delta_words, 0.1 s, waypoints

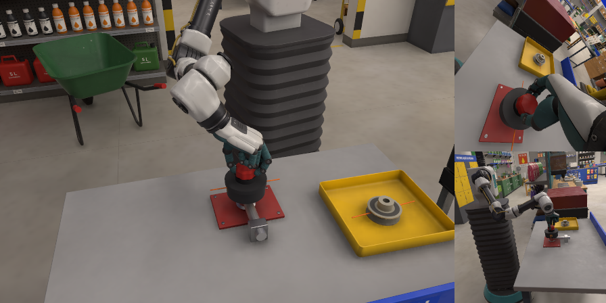R 24 516 688, 0 100 0, 100 0 -5, 37, tips 14 21 124, 24 73 125, 5 73 125, -10 40 62, -21 39 56. Base. Camera 638, -2 56 83, 100 3 0

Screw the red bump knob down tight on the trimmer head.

R right 0 cw 38 close 14t504526493i498485496m501486496r500500496l500500497 B500500500
